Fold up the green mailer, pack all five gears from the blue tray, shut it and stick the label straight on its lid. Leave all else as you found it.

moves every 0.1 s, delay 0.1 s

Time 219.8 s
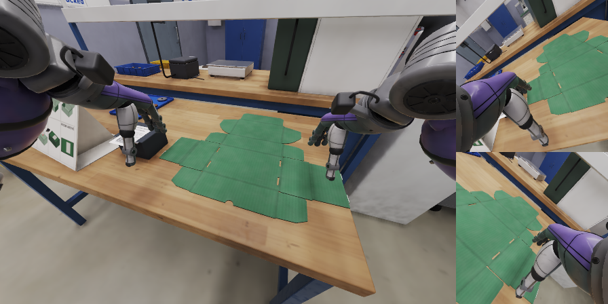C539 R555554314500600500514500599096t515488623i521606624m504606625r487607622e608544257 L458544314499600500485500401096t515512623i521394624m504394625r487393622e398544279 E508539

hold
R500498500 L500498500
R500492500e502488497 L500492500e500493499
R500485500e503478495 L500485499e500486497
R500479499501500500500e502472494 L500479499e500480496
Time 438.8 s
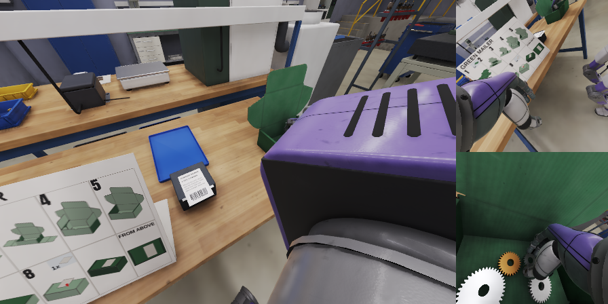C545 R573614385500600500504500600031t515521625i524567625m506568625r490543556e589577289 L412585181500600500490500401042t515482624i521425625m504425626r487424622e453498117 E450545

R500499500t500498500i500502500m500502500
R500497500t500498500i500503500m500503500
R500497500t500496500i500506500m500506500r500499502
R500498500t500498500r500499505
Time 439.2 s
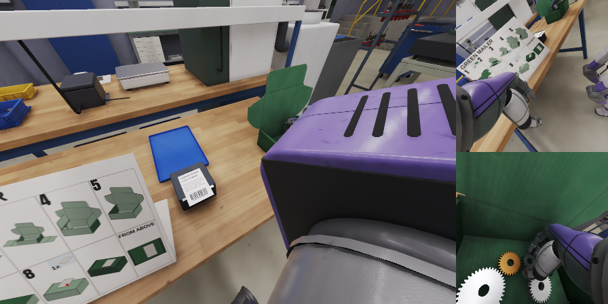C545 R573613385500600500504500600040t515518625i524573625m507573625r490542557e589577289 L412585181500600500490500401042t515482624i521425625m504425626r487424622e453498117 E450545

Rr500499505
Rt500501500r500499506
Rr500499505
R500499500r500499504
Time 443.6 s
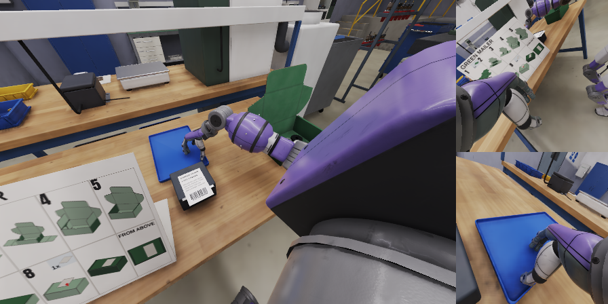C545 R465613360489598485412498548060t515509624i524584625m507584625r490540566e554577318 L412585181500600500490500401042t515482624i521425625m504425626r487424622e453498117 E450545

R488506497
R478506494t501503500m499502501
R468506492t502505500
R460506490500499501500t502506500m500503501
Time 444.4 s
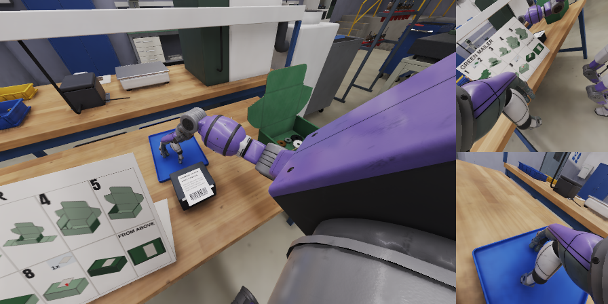C545 R436613354489598484412498547059t515510624i524584625m506583624r490540566e530580318 L412585181500600500490500401042t515482624i521425625m504425626r487424622e453498117 E450545

R453506489500499500500t502504500m500505502
R453506488500499500500
R453506488500499500500m500505502
R454506488t499499501
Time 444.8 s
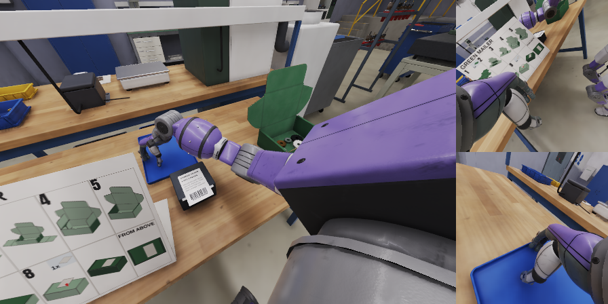C545 R416614350488598485411496546056t517513624i523584625m506584625r490540566e513577316 L412585181500600500490500401042t515482624i521425625m504425626r487424622e453498117 E450545

R455506489499499499500t499497501i500501500m500505502
R456506489i501502500
R458506489t499496500m501506502
R465506491500499500500t498496500i501503500
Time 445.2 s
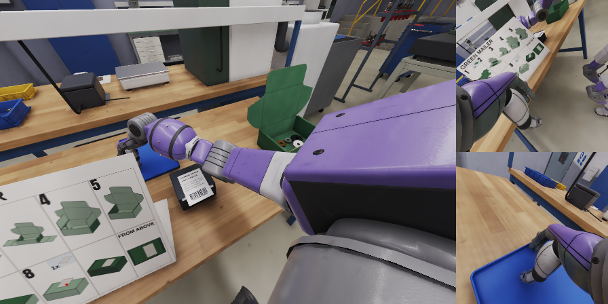C545 R401613346489598484411497545056t516512625i523583625m506583625r490540566e494569311 L412585181500600500490500401042t515482624i521425625m504425626r487424622e453498117 E450545

R473506493
R482507495t499497500i501503500
R490506497m500505501
R497502498
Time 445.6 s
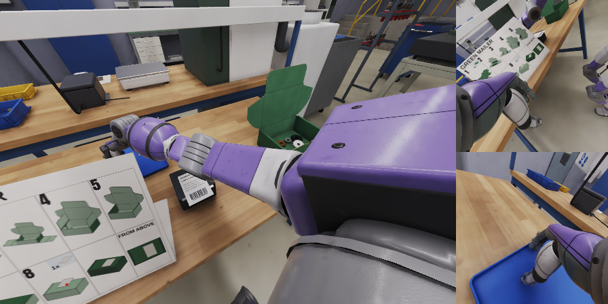C545 R392613345489598484410497544060t514509625i524583625m507585626r490540566e485562308 L412585181500600500490500401042t515482624i521425625m504425626r487424622e453498117 E450545

R501497499t501498499i501504499m499504500
R505487501i501503500
R509478502t501501500i500501500m499499499
R508483502i499498500m500496499
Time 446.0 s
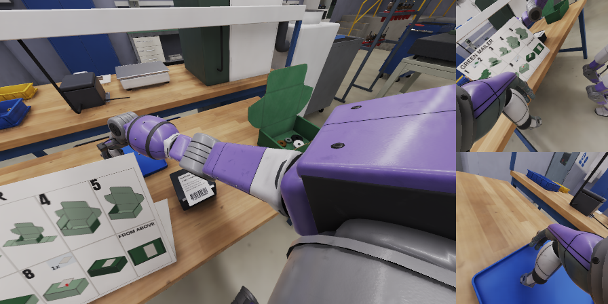C545 R395607345489598484411497544065t515508624i524587625m506588626r490540566e489564310 L412585181500600500490500401042t515482624i521425625m504425626r487424622e453498117 E450545

hold
Rm500497500
hold
R502499501500501500500t500497500i500503500m500503500
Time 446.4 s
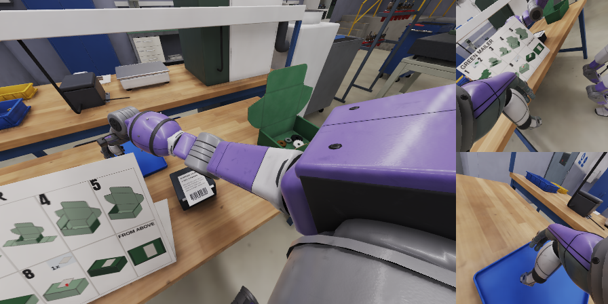C545 R395607345489598484410497544061t515509624i524585625m506585626r490540566e490564310 L412585181500600500490500401042t515482624i521425625m504425626r487424622e453498117 E450545

R514498511499507500500t500491500i500508501m500509500
R527498522498513500500t500486500i500513501m500514500
R534498528497516501500t500484499i500512500m500516500
R534498528498516501500t500488498i500508499m500513499
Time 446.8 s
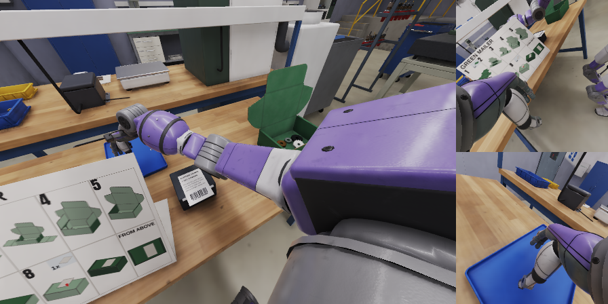C545 R406606353485597484420498560094t515492624i524600626m506602626r490540566e498569314 L412585181500600500490500401042t515482624i521425625m504425626r487424622e453498117 E450545

R534498527498516501500i500507498
R533498526497516501500m500503500
R535499527497517501500
R534502525498516501500
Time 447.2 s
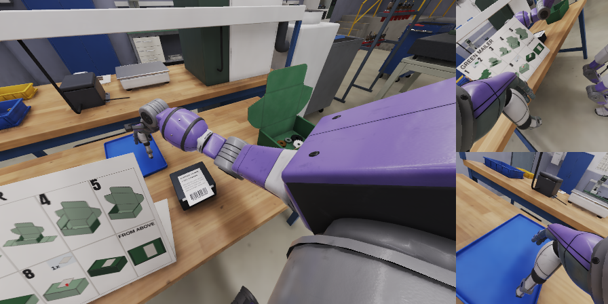C545 R420605365479597485437499578096t515488623i524605624m506607625r490540566e509573317 L412585181500600500490500401042t515482624i521425625m504425626r487424622e453498117 E450545

R534508523498515501500e525507505
R532513520498513500500
R520519512499507500500
R504521502500502500500
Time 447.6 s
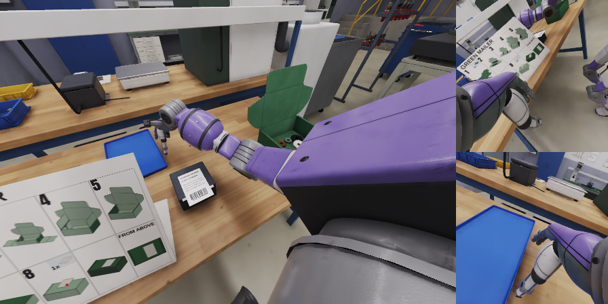C545 R431611371476596486449500586096t515488623i524605624m506607625r490540566e517577318 L412585181500600500490500401042t515482624i521425625m504425626r487424622e453498117 E450545

R494515496
R489505493
R487501492
R484500492500501500500
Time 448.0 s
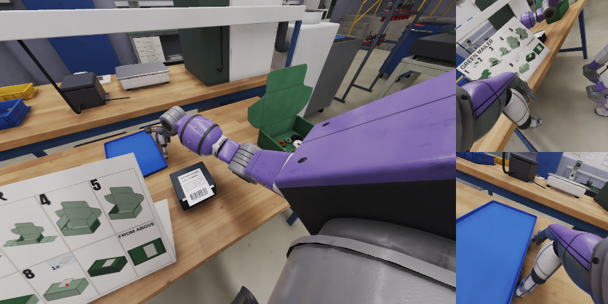C545 R426614369476596486450500586096t515488623i524605624m506607625r490540566e515578316 L412585181500600500490500401042t515482624i521425625m504425626r487424622e453498117 E450545

R478500491500502500500i500499501
R472500488500502500500i500500501
R468500487500502500500
R467500487500503500500
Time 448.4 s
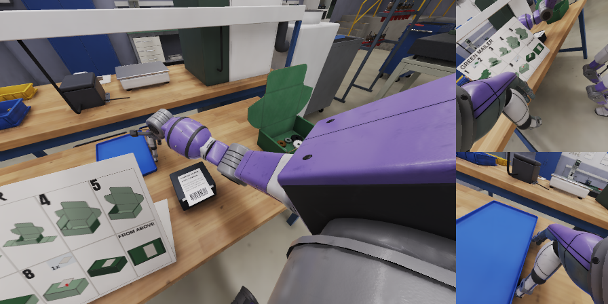C545 R414614364476596486452501588096t515488623i523604625m506607625r490540566e505576313 L412585181500600500490500401042t515482624i521425625m504425626r487424622e453498117 E450545

R465500486500503500500i500502499
R467500486501503500500
R472500488501502500500
R478500491
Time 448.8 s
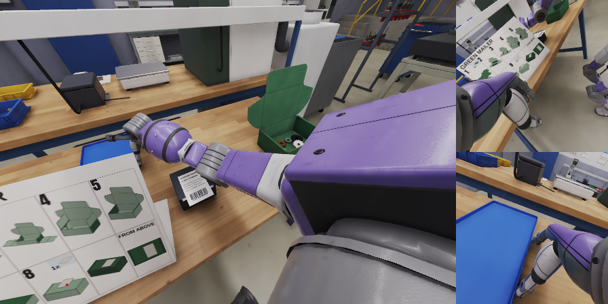C545 R402614359476596488455500590096t515488623i523602625m506607625r490540566e492570309 L412585181500600500490500401042t515482624i521425625m504425626r487424622e453498117 E450545

R485500495500501500500
R491499497
R500498500i501504499
R508496504
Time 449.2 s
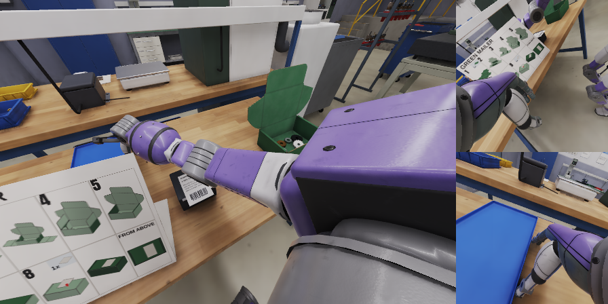C545 R398613358476596488456500590096t515488623i523603625m506607625r490540566e489567307 L412585181500600500490500401042t515482624i521425625m504425626r487424622e453498117 E450545

R515487509
R517478510
R512483507
R505495502
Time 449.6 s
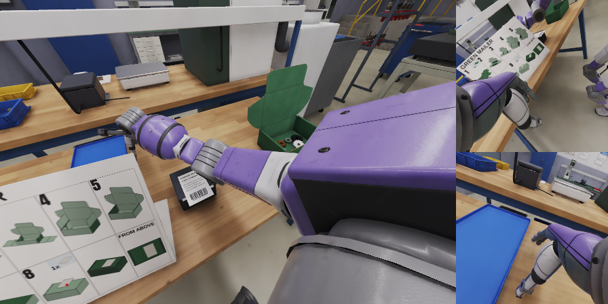C545 R404607361475596488456500590096t515488623i524606624m506607625r490540566e494569310 L412585181500600500490500401042t515482624i521425625m504425626r487424622e453498117 E450545

hold
hold
hold
R519491495t500512502i500492501m500494500
R539481490500498501500t500517502i500486501m500488500e542523510
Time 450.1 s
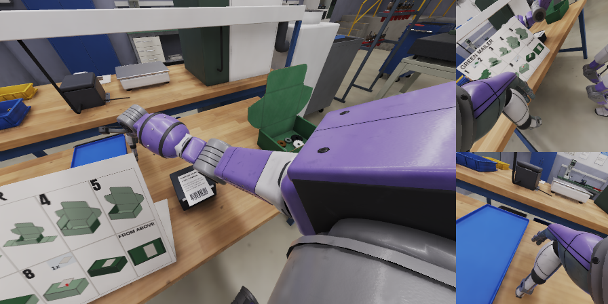C545 R405606361476596488456500590096t515488623i524606624m506607625r490540566e497572311 L412585181500600500490500401042t515482624i521425625m504425626r487424622e453498117 E450545

R551477489500494502500t500516501i500486501m500488500e553523513
R551477488499490503500t500512500i500488500m500488500e553516512
R550479487498488503500t500505500i500490500m500488500
R550479486498488503500t500504500i500496500m500494500
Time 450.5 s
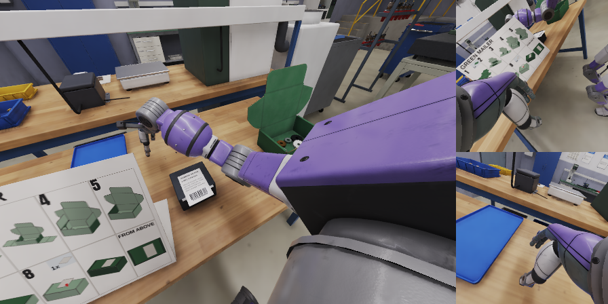C545 R428596355473595485446498584063t515508624i524585626m506588625r490540566e519580316 L412585181500600500490500401042t515482624i521425625m504425626r487424622e453498117 E450545

R551480485498488503500i500497500m500495500
R550480484498488503500t500504500i500499500m500499500
R550482483499488503500t501512499i499495499m500496499r500500498
R550485482499488502500t500502500i500499500m500498500r500500501
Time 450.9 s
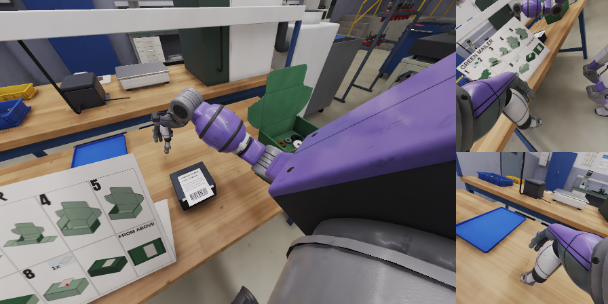C545 R446589349471594480435496576057t515512625i524583626m506585625r490540566e540581317 L412585181500600500490500401042t515482624i521425625m504425626r487424622e453498117 E450545

R550489480498488502500t500497500i500501500m500499500r500500501
R551492478498488503500
R551496476498488503500
R550498476498488503500e546501476
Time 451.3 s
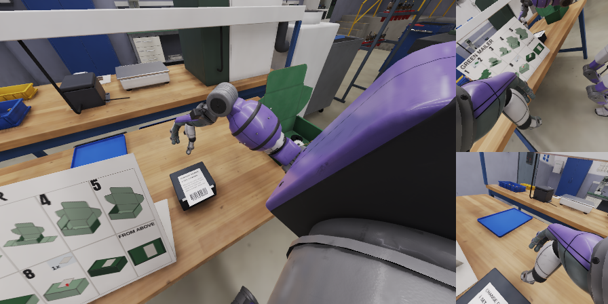C545 R467584340471592474423494564056t515512624i524583625m506583625r490540566e563580312 L412585181500600500490500401042t515482624i521425625m504425626r487424622e453498117 E450545

R550500475498488503500t500499500e541505469
R547502476499489503500
R530501485499492501500
R512500494
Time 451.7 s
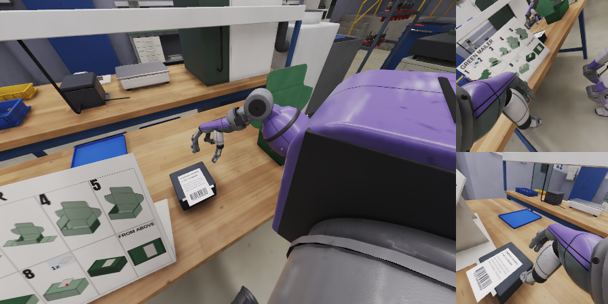C545 R487584330471590469415491551057t515511624i524583625m506583625r490540566e576582300 L412585181500600500490500401042t515482624i521425625m504425626r487424622e453498117 E450545

R501500500
R500501500500500500500
R500500500
hold
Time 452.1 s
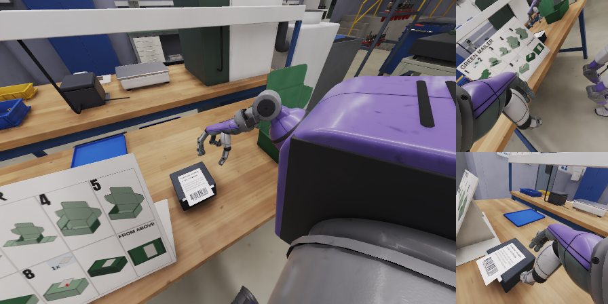C545 R488584329472590467414491550057t515511624i524583625m506583625r490540566e577581300 L412585181500600500490500401042t515482624i521425625m504425626r487424622e453498117 E450545

R500496501e503492502 L500496500e502501497
R500488501e507482503 L500489500e504500494
R500480500e508473504 L499481500501500501500e504495492
R499475500500500501500e508469504 L500476500e504490492
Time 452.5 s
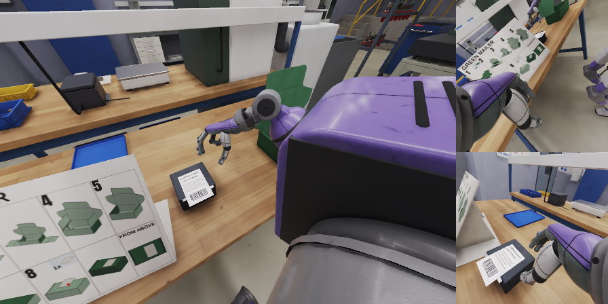C545 R487584330472590468414491550057t515511624i524583625m506583625r490540566e578578302 L411584181500600500490500401042t515482624i521425625m504425626r487424622e454500115 E450545

R499470500e507467505 L500471501e505487493
R500473500e505470503 L500473501e503486494
R500477500501500500500e504473501 L500477500e500485494
R500478500e504473499 L500479499500500501500e499483495
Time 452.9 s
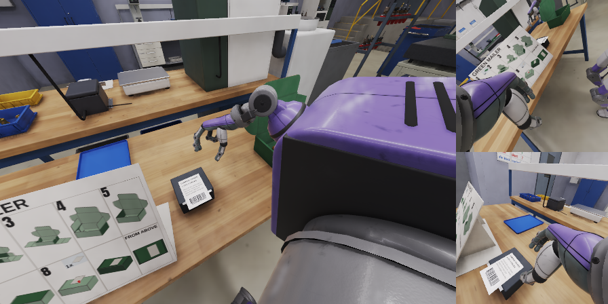C545 R484582333471590468414490550057t515511624i524583625m506583625r490540566e577576306 L408583184499600501490501401042t515482624i521425625m504425626r487424622e452506115 E450545

R500477500e504473499 L500478500e499483494
R500476500500500501500e504472499 L500477500e499483494
R500478500e504472499 L500477500e498483494
R501480500e504473499 L500479500e497484494
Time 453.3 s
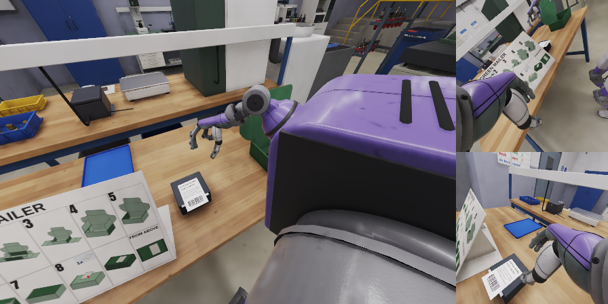C545 R480583336470590468414489550057t515511624i524583625m506583625r490540566e575574309 L404584187498600501490501401042t515482624i521425625m504425626r487424622e448508115 E450545

R501481500e504473500 L500480500e496485494
R500485499500500499500e504474499 L500484500500500499500e495486495
R500491499499500498500e503477498 L501490500499500499500e493489495
R500500500e503485499 L500498500499500498500e493494498
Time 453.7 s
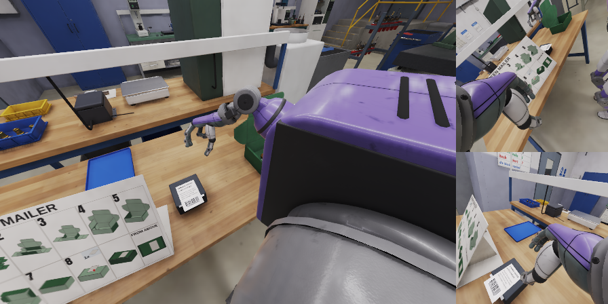C545 R474586341471590468414490550057t515511624i524583625m506583625r490540566e570573314 L398587192499600501490501401042t515482624i521425625m504425626r487424622e440513118 E450545

R501504500 L500502500499500499500
R501504500
hold
hold
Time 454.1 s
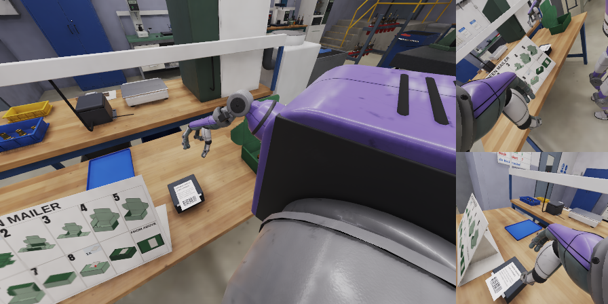C545 R472589343472590467414491550057t515511624i524583625m506583625r490540566e569574315 L396589194500600500490500401042t515482624i521425625m504425626r487424622e437514120 E450545

R499498500500500500500
B500499500
R500499500 L500499500 B499496499
B498493497
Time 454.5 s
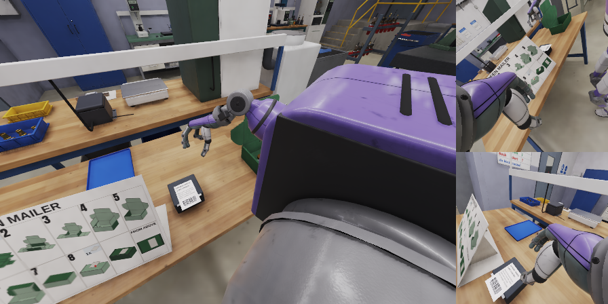C545 R472589343472590467414492550057t515511624i524583625m506583625r490540566e569574316 L396589194500600500490500401042t515482624i521425625m504425626r487424622e437514121 E450545

B498490496
B497488495
B497485494
B496483493
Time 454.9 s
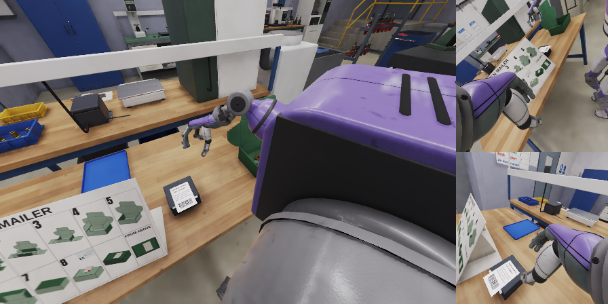C545 R472589343472590467414492550057t515511624i524583625m506583625r490540566e570574316 L396589194500600500490500401042t515482624i521425625m504425626r487424622e438514121 E450545

B495480492
B494477491
B494475490
B494473489
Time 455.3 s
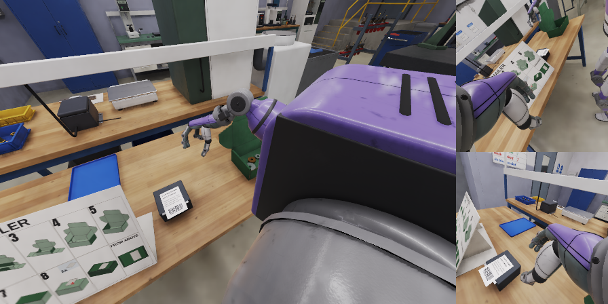C545 R472589343472590467414492550057t515511624i524583625m506583625r490540566e571574316 L396589194500600500490500401042t515482624i521425625m504425626r487424622e438514122 E450545

B493471488
B492468488
B492467487
B492466486
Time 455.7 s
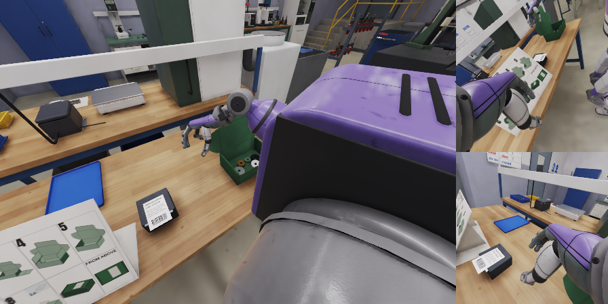C545 R472589343472590467414491550057t515511624i524583625m506583625r490540566e569574315 L396589194500600500490500401042t515482624i521425625m504425626r487424622e437514120 E450545

B491464486
B491463486
B491462485
B491461484
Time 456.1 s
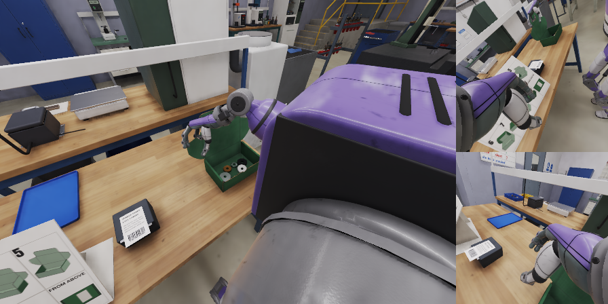C545 R472589343472590467414491550057t515511624i524583625m506583625r490540566e569574315 L396589194500600500490500401042t515482624i521425625m504425626r487424622e437514120 E450545

B490459484
B490460484
B490459484
B490459483
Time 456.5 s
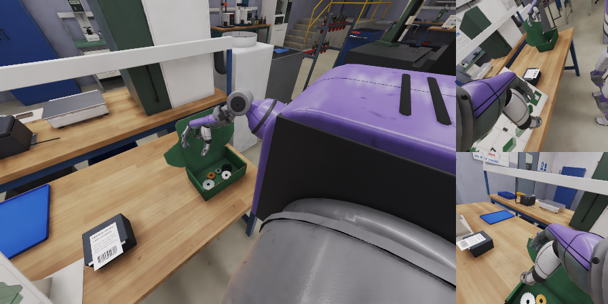C545 R472589343472590467414491550057t515511624i524583625m506583625r490540566e571574316 L396589194500600500490500401042t515482624i521425625m504425626r487424622e438514122 E450545

B490459483
B490460484
B490460484
B490460484
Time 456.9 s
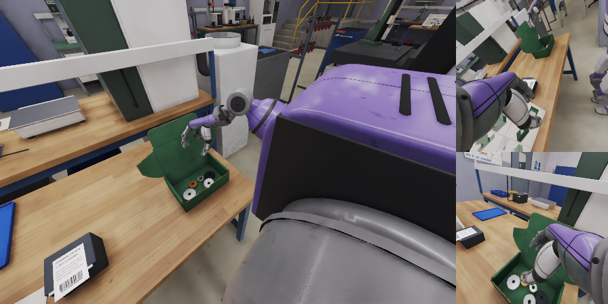C545 R472588343472590467414491550057t515511624i524583625m506583625r490540566e569574315 L396589194500600500490500401042t515482624i521425625m504425626r487424622e437514120 E450545

B491461485
B491463486
B491465486
B492466486
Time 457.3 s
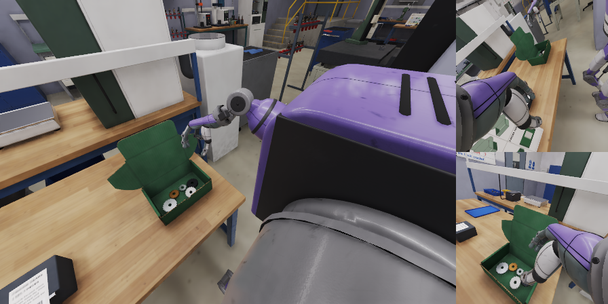C545 R472589343472590467414491550057t515511624i524583625m506583625r490540566e571574316 L396589194500600500490500401042t515482624i521425625m504425626r487424622e438514121 E450545

B493468487
B493470488
B493471489
B493473490
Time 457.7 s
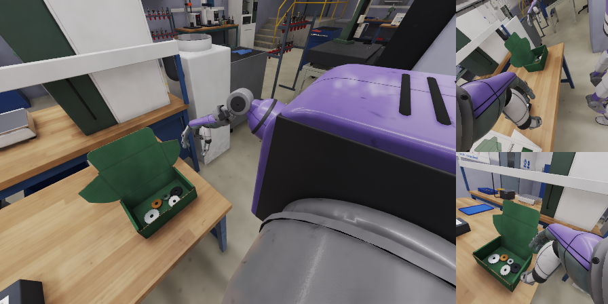C545 R472589343472590467414491550057t515511624i524583625m506583625r490540566e569574315 L396589194500600500490500401042t515482624i521425625m504425626r487424622e437514120 E450545

B494476490
B495478491
B496481492
B496483494
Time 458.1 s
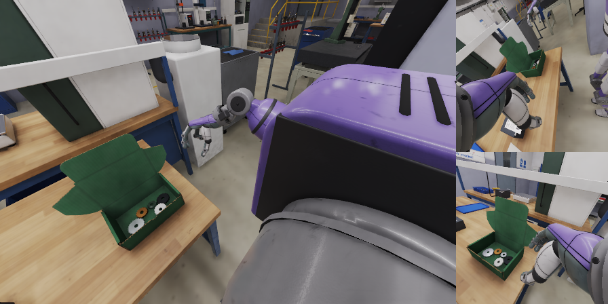C545 R472588343472590467414491550057t515511624i524583625m506583625r490540566e569574315 L396589194500600500490500401042t515482624i521425625m504425626r487424622e437514120 E450545

B497486494
B497489495
B498492497
B499494498
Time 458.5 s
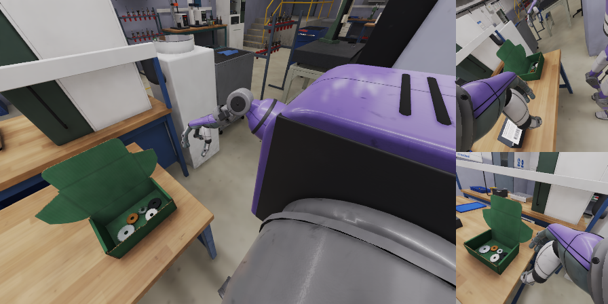C545 R472589343472590467414491550057t515511624i524583625m506583625r490540566e569574315 L396589194500600500490500400042t515482624i521425625m504425626r487424622e437514120 E450545

hold
hold
hold
hold
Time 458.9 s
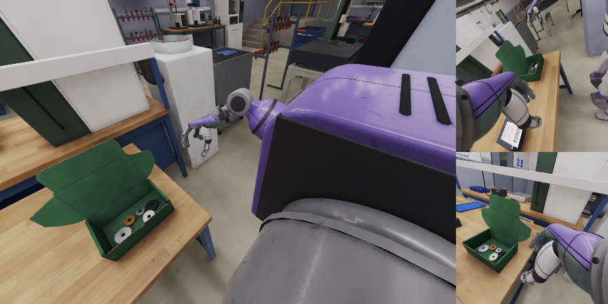C545 R472588343472590467414491550057t515511624i524583625m506583625r490540566e569574315 L396589194500600500490500400042t515482624i521425625m504425626r487424622e437514120 E450545

hold
hold
E504500
E521501
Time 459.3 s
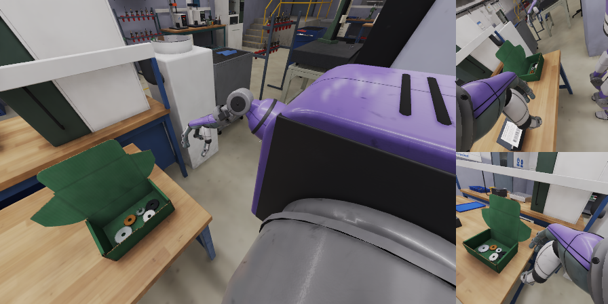C545 R472588343472590467414491550057t515511624i524583625m506583625r490540566e569574315 L396589194500600500490500401042t515482624i521425625m504425626r487424622e437514120 E450545

E551502
E585503
E615504
E634505
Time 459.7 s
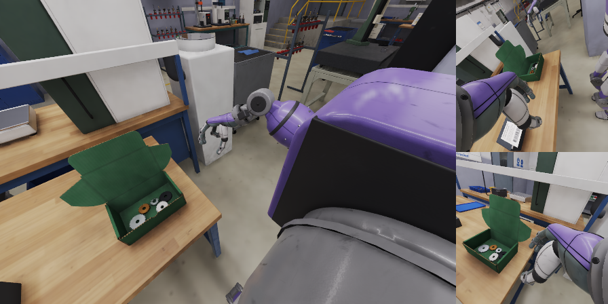C546 R507588346464590477431491572057t515511624i524583625m506583625r490540566e591574292 L391589225500600500462500408042t515482624i521425625m504425626r487424622e409514143 E467546

E641505
E631505
E608504
E575503
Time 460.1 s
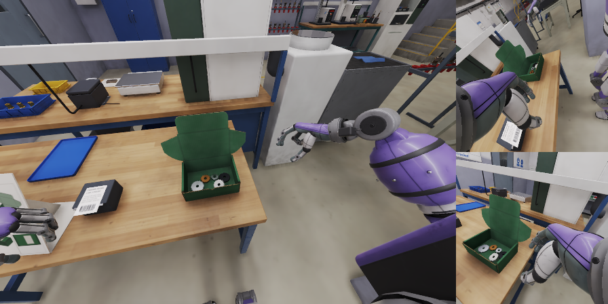C547 R569588325457590500481491598057t515511624i524583625m506583625r490540566e612573234 L407588285500600500418500442042t515482624i521425625m504425626r487424622e378514205 E499547

hold
hold
hold
hold
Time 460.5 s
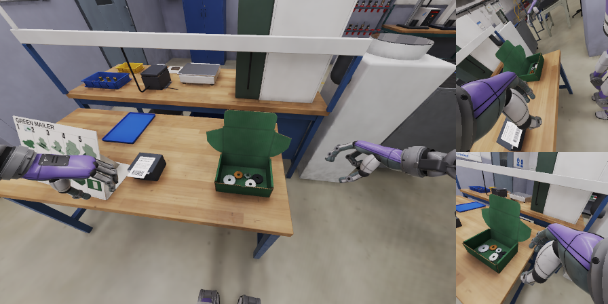C547 R582588314457590506495491599057t515511624i524583625m506583625r490540566e612573218 L416588297500600500411500454042t515482624i521425625m504425626r487424622e376513223 E507547

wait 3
Rt500499500i500501500
Rt500494500i500507501m500504500r500499505
Rt500486501i499513501m499511501r499500524
Rt500481499i498519499m498518500r497527550
Rt500484498i498512499m498518500r497555549
